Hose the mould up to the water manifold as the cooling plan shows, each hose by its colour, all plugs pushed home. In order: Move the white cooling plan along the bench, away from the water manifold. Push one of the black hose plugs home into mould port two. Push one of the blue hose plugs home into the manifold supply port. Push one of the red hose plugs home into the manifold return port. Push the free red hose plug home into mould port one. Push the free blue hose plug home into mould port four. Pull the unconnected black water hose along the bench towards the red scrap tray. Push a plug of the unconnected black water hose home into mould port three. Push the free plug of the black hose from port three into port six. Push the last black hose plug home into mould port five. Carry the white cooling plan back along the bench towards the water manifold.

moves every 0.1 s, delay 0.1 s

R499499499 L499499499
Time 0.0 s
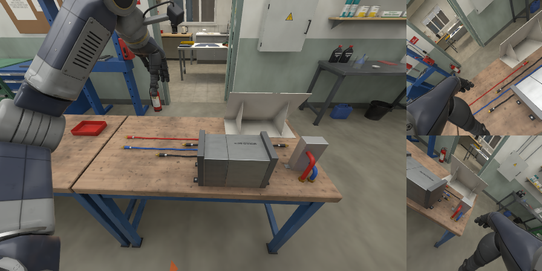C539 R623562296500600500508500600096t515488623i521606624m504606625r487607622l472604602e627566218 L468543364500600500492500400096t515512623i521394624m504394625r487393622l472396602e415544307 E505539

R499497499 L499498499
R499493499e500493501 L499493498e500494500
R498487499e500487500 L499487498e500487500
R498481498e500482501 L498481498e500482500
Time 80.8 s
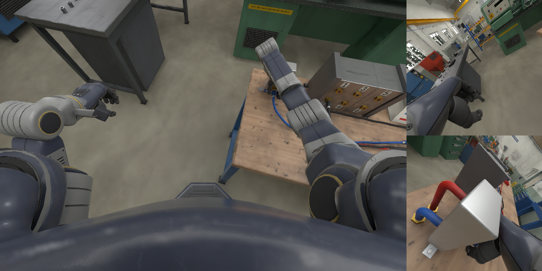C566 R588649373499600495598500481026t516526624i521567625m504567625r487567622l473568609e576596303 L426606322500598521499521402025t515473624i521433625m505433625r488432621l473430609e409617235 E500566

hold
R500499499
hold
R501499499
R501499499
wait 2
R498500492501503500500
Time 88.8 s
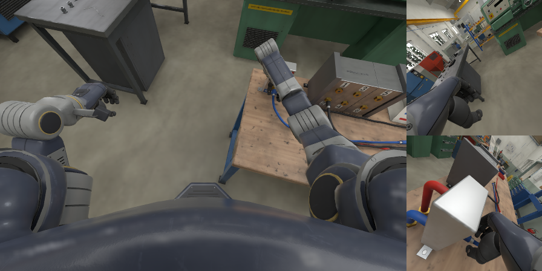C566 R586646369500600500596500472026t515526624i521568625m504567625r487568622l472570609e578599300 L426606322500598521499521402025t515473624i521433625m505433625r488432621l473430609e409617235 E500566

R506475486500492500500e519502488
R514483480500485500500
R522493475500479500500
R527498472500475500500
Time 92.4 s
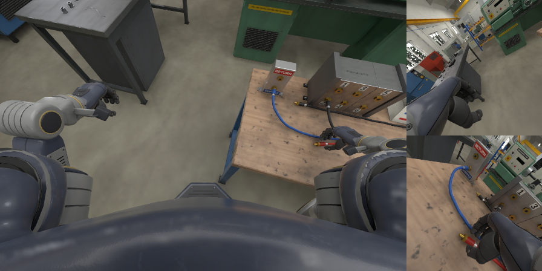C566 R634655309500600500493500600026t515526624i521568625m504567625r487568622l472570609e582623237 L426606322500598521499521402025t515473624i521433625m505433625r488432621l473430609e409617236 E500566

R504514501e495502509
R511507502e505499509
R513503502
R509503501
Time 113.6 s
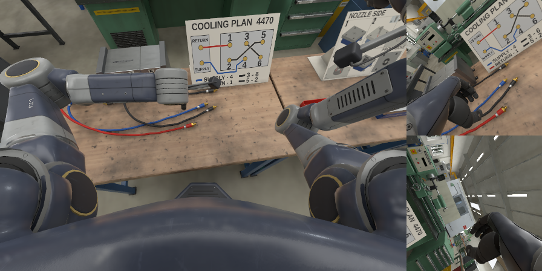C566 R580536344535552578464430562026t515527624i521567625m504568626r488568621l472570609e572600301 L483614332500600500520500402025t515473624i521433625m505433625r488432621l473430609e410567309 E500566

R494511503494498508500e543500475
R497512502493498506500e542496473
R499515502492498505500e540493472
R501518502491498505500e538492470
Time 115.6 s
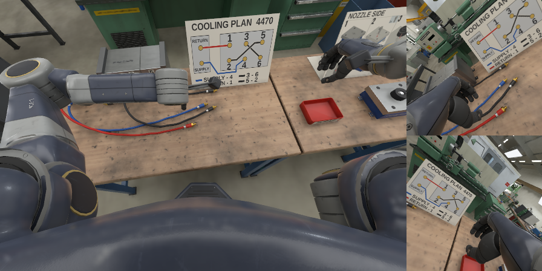C566 R590584336501598522501478598026t515527624i521567625m504568626r488568621l472570609e621585244 L482614333500600500520500402025t515473624i521433625m505433625r488432621l473430609e409567309 E500566

hold
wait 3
R498498498
hold
R498499498
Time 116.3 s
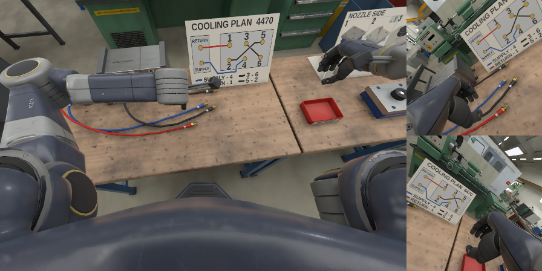C566 R590584335500598521501479598026t515527624i521567625m504568626r488568621l472570609e621585243 L482614332500600500520500402025t515473624i521433625m505433625r488432621l473430609e409567309 E500566

hold
hold
L498507499
L497516499500499500500
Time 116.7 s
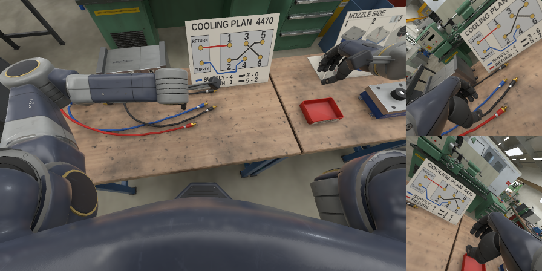C566 R590584335500598521501479598026t515527624i521567625m504568626r488568621l472570609e621585243 L482614332500600500520500402025t515473624i521433625m505433625r488432621l473430609e409567309 E500566

L496525499500498500500
L495533499500497500500e497514495
L493542499500497500500e497517493
L492547499500497499500e498520491
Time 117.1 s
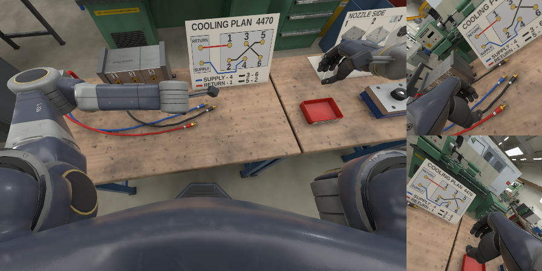C566 R590584335500598521501479598026t515527624i521567625m504568626r488568621l472570609e621585243 L481625333499600500523500403025t515473624i521433625m505433625r488432621l473430609e409572307 E500566

L493542499500497499500e499519492
L495533499501497500500e500516494
L496524499e501510496
L497516498500499500500
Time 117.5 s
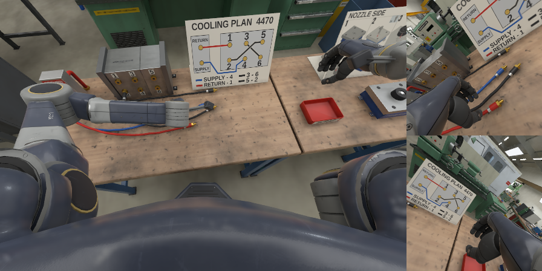C566 R590584335500598521501479598026t515527624i521567625m504568626r488568621l472570609e622584243 L479642333500600500527500404025t515473624i521433625m505433625r488432621l473430609e408580304 E500566

L498507498
L499501499
hold
hold
L504504500
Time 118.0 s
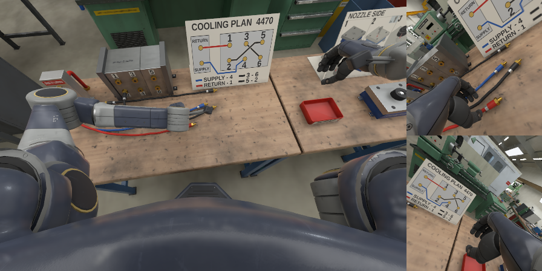C566 R590584335500598521501479598026t515527624i521567625m504568626r488568621l472570609e621585243 L478647333500600500528500404025t515473624i521433625m505433625r488432621l473430609e408582303 E500566

L510509501
L513512502
L513513502
L512514501
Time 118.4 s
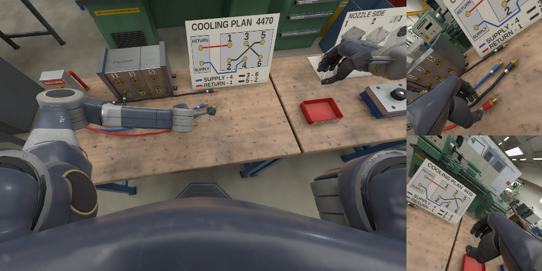C566 R590584335500598521501479598026t515527624i521567625m504568626r488568621l472570609e621585243 L482650333500600500528500404025t515473624i521433625m505433625r488432621l473430609e412584304 E500566

L510516501e513508503
L506518500e509506502
L500517499
L492511498
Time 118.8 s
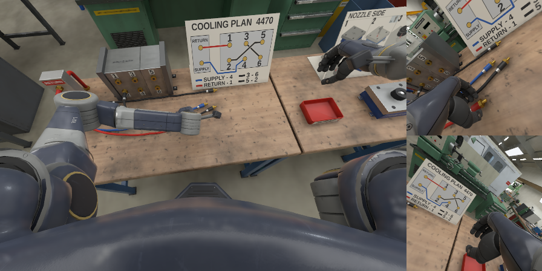C566 R590584335500598521501479598026t515527624i521567625m504568626r488568621l472570609e621585243 L486657334500600500528500404025t515473624i521433625m505433625r488432621l473430609e417588306 E500566

L486505498
L487503498
L491503498m499499500
hold
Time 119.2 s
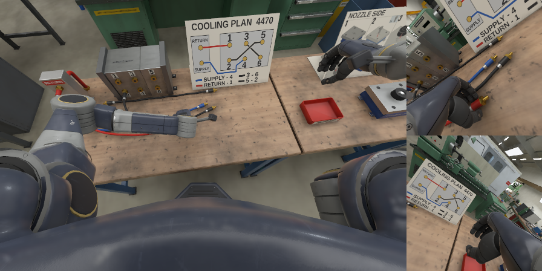C566 R590584335500598521501479598026t515527624i521567625m504568626r488568621l472570609e621585243 L483661334500600500528500404025t515473624i521433625m505433625r488432621l473430609e414588303 E500566

hold
hold
Lm500499501
Lt499501501
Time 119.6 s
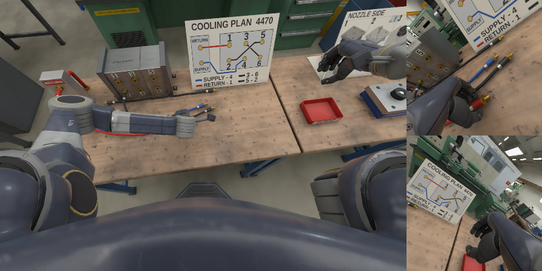C566 R590584335500598521501479598026t515527624i521567625m504568626r488568621l472570609e621585243 L482661334500600500527500404025t516473624i521433625m504433625r488432621l473430609e413588303 E500566

hold
L497503498
hold
L496503498
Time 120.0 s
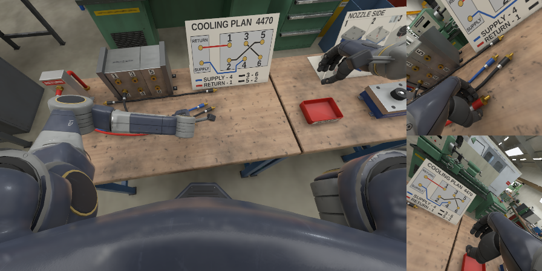C566 R590584335500598521501479598026t515527624i521567625m504568626r488568621l472570609e621585243 L482661334500600500528500404025t516473625i521433625m504433625r488432621l473430609e413588303 E500566

L496503497t498502500
L496503496t497502500
L496503496
Lt496502500
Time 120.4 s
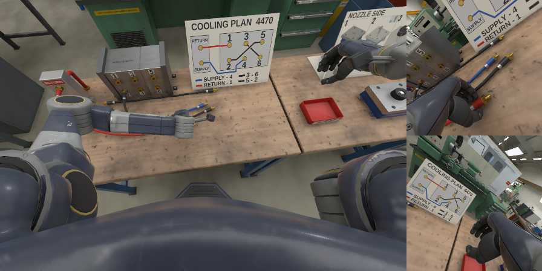C566 R590584335500598521501479598026t515527624i521567625m504568626r488568621l472570609e621585243 L481661333500600500527500404025t517473625i521433625m504432625r488432621l473430609e412588303 E500566

L498503498
hold
Lt497502500
Lm499500500
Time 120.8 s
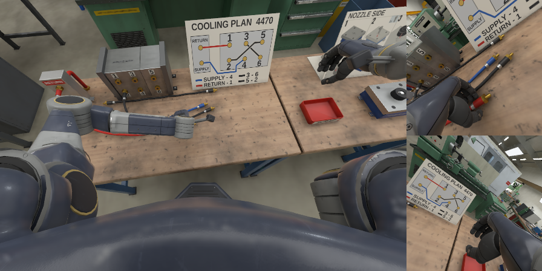C566 R590584335500598521501479598026t515527624i521567625m504568626r488568621l472570609e621585243 L481661333500600500528500404026t515473624i521433625m504432625r488432621l473430609e412588303 E500566

Lt497502500
L498502498
L498501498t498502500
L498500498t500496500i500505500m501505500r500504500l500505500
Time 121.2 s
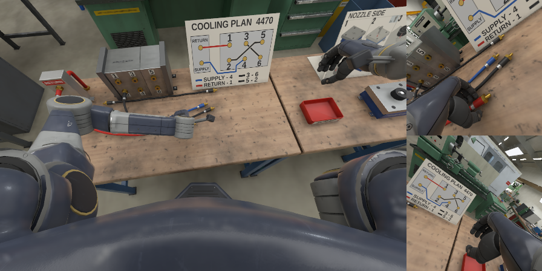C566 R590584335500598521501479598026t515527624i521567625m504568626r488568621l472570609e621585243 L481661333500600500527500404026t513474624i521433625m503432625r488432621l473430609e412588303 E500566

Lt502495500
Lt502495500i500505500m500505500r500504500l500505500
Lt501496500i500505500m500505500r500504500l500504500
Lt500496500i500505500m500505500r500504500l500504500
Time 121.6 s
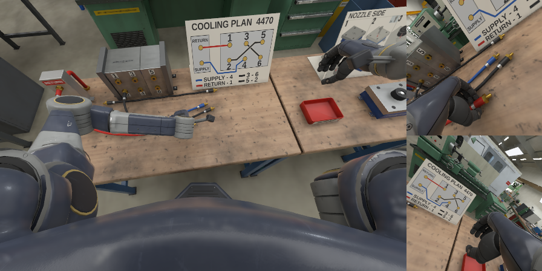C566 R590584335500598521501479598026t515527624i521567625m504568626r488568621l472570609e621585243 L481661333500600500528500404017t515469624i521437626m504438625r488437621l473436609e412588302 E500566

Lt500498500i500502500m500506500r500504500l500504500
Lt500497499i500503499m500501499r500507500l500506500
Lt501488496i500508497m500502498
Lt502479493i499511496m500504497
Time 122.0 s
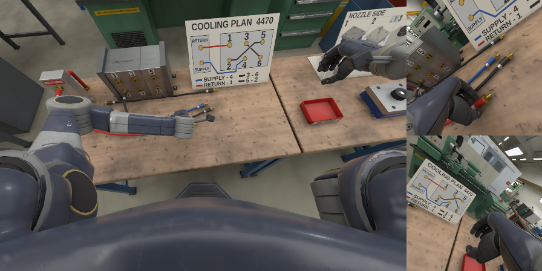C566 R590584335500598521501479598026t515527624i521567625m504568626r488568621l472570609e621585243 L481661333500600500528500404014t515469625i521439626m504441626r488443622l472442609e412588302 E500566

Lt503476491i499514495m500507497r500503500l500502500
hold
Lm501506498
Lt502478492
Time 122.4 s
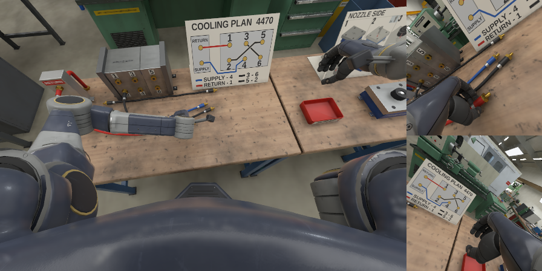C566 R590584335500598521501479598026t515527624i521567625m504568626r488568621l472570609e621585243 L481661333500600500528500404012t515467624i521439625m503442625r487445622l472445609e412588303 E500566

hold
L499497499
L499490499e499494503
L496482500e495489503
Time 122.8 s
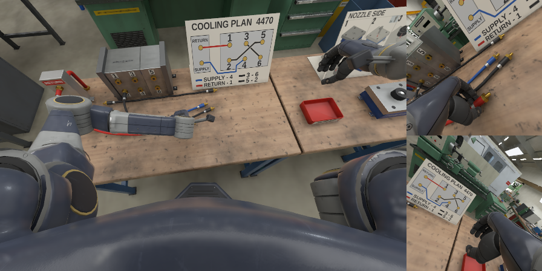C566 R590584335500598521501479598026t515527624i521567625m504568626r488568621l472570609e621585243 L481660333500600500528500404012t515467624i521439626m504442625r487445622l472445609e412588302 E500566

R499499499 L490475501499500499500e488485500
L480472502498499499500e477481494
L465472504497500499500e465476485
L453474505495500498500e456471475
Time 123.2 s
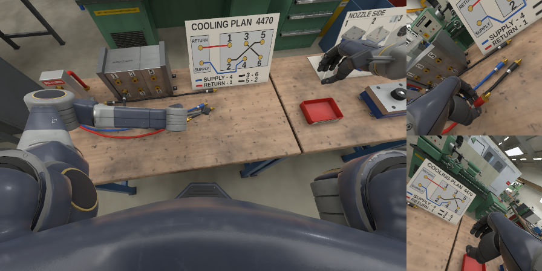C566 R590584335500598521501479598026t515527624i521567625m504568626r488568621l472570609e621585243 L475649334501600498528498404012t515467624i521439626m504442625r487445622l472445609e407582302 E500566

L446474505494500498500e454467467
L444472505494500498500e458464462
L443471506494499498500e465465460
L451474504493494498500e475472467
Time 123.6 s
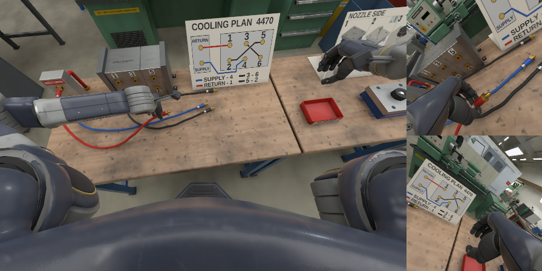C566 R590584335500598521501479598026t515527624i521567625m504568626r488568621l472570609e622585243 L455639336503599490528490404012t515467624i521439626m504442625r487445622l472445609e388568288 E500566

L471480499493485497500e490483486
L488487496493477498500
L496494498495474500500
L493499503498473501500
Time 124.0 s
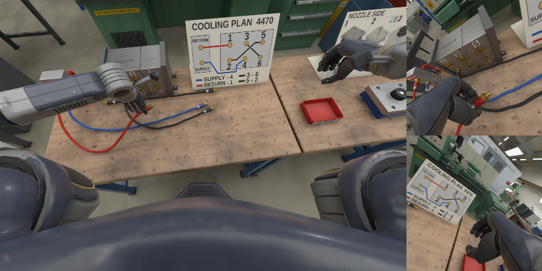C566 R590584335500598521501479598026t515527624i521567625m504568626r488568621l472570609e622584244 L441630336510598482546479414012t515467624i521439626m504441625r487445622l472445609e382560281 E500566

L479500510500473504500e507503511
L465500515502473506500e503497506
L457500519504474507500
L456500519504474508500
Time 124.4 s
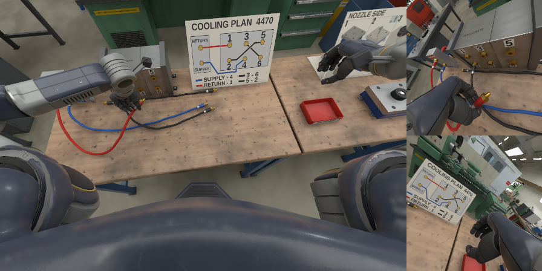C566 R590584335500598521501479598026t515527624i521567625m504568626r488568621l472570609e621585243 L430630341512598488581483443012t515467624i521439626m504441625r487445622l472445609e384561285 E500566

L459499517503474508500
L465499513502475507500e507499511
L473500509502477506500
L481500504501480505500
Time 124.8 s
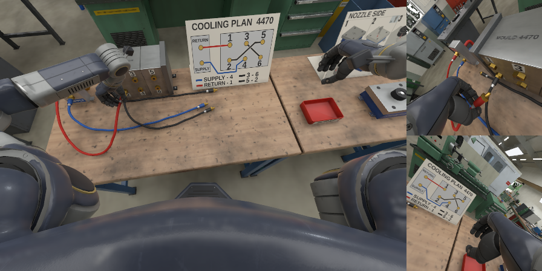C566 R590584335500598521501479598026t515527624i521567625m504568626r488568621l472570609e622584243 L413630349505600495597494477012t515467624i521439626m504441625r487445622l472445609e386562287 E500566

L487499501500483504500
L491499499500487503500
L495500498500491502500
L497500498500495501500
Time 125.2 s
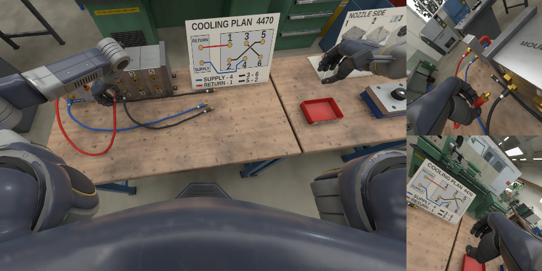C566 R590584335500598521501479598026t515527624i521567625m504568626r488568621l472570609e622584243 L408630350501600496600499499012t515467624i521439626m504441625r487445622l472445609e388563290 E500566

L499499498500498501500
hold
L500500499
hold
hold
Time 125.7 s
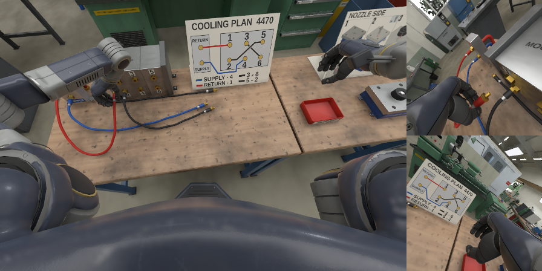C566 R590584335500598521501479598026t515527624i521567625m504568626r488568621l472570609e622584243 L407630349500600496600500504012t515467624i521439626m504441625r487445622l472445609e389564291 E500566

L500500504
L499501508
L499502512499499499500
L499502515e510499512
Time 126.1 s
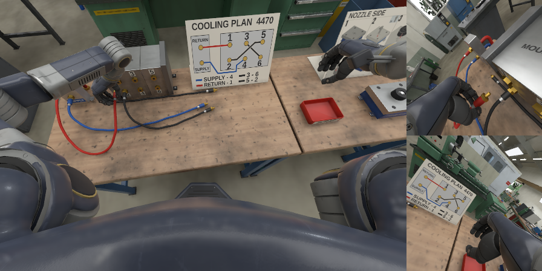C566 R590584335500598521501479598026t515527624i521567625m504568626r488568621l472570609e622584243 L407631351500600496600500504012t515467624i521439626m504441625r487445622l472445609e390564292 E500566

L500502516e511497513
L499501514500500500500e510499511
L498500510
L498500507
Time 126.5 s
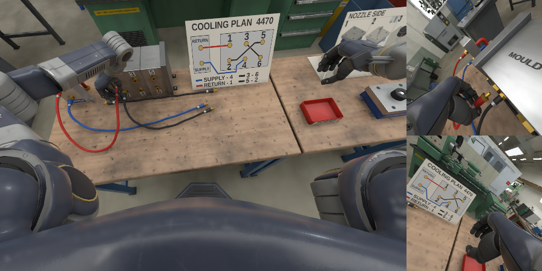C566 R590584335500598521501479598026t515527624i521567625m504568626r488568621l472570609e621585243 L407632359501600494600499505012t515467624i521439626m504441625r487445622l472445609e394564297 E500566

L499500506
L500499506
L499499506
L499499506
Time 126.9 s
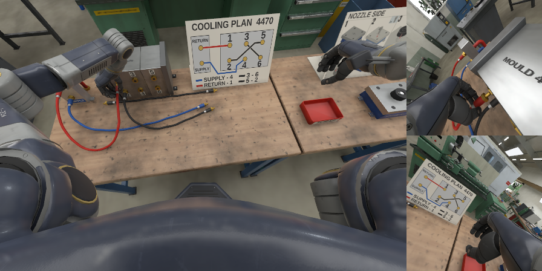C566 R590584335500598521501479598026t515527624i521567625m504568626r488568621l472570609e622585243 L406632362501600495600499505012t515467624i521439626m504441625r487445622l472445609e396564299 E500566

L499499505
L499499506
L499499506
hold
